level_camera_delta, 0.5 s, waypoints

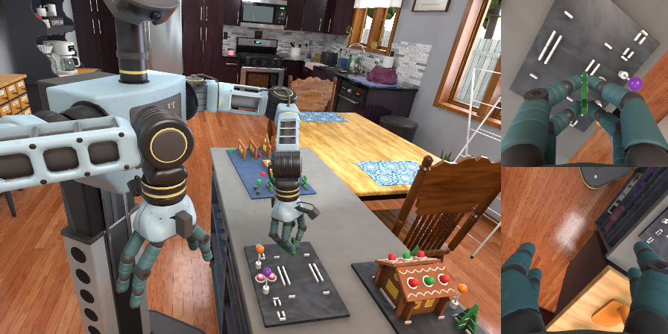R -102 363 369, 0 100 0, 66 0 75, 112, tips 19 -66 131, 19 66 131, -19 66 131, -19 -66 131. L 142 527 652, 13 98 -11, -69 1 -72, 0, tips 19 8 130, 19 -8 131, -19 -8 130, -19 8 130. Base. Camera 653, 3 43 90, 100 -8 0

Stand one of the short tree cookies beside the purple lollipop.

R500500501500500500500i500500500m500500500r500500500 L484495414500550502501t500489495i500518491m500517491r500482490 B500500500
